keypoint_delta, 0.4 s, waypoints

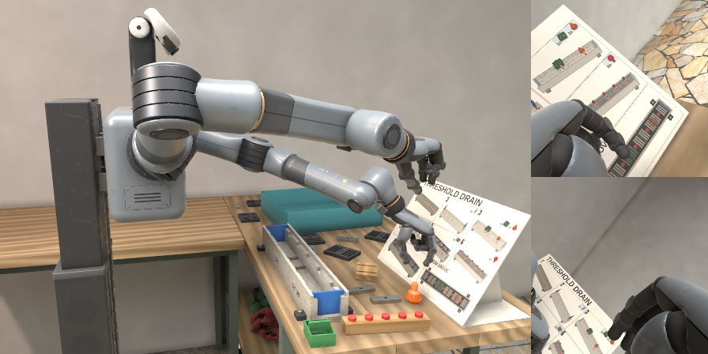R 320 202 879, 38 87 32, 67 -50 55, 19, tips 17 29 124, 25 65 125, 6 64 124, -13 40 67. L 388 446 1060, 3 100 -1, -99 3 14, 18, tips 17 -23 123, 26 -70 125, 6 -44 75, -13 -40 66. Base. Camera 565, 0 21 98, 100 0 0

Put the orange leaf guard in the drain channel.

R500534500497503497503499502t500500500i500499500m500499500r500500500 L501542500494500501503500500t499500500i500500500m500500500r500500500 B500500500
